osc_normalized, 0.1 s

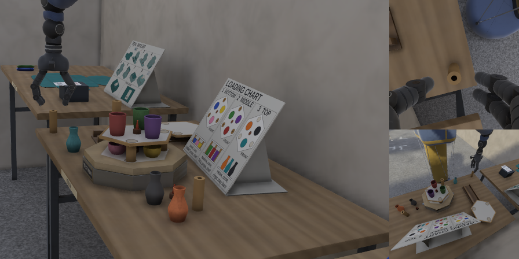R 477 279 126, -1 0 -100, -95 31 1, 63, tips 0 -44 176, 15 42 178, -15 42 178. Base. Camera 151 -1544 507, 44 86 -25, 90 -44 7

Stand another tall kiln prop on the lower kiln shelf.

[-0.002, -0.001, -0.031, 0.000, 0.000, 0.000, 0.22, 0.000, 0.025, -0.002, 0.000, -0.024, -0.002, 0.000, -0.029, 0.000, 0.000, 0.000, 0.000]
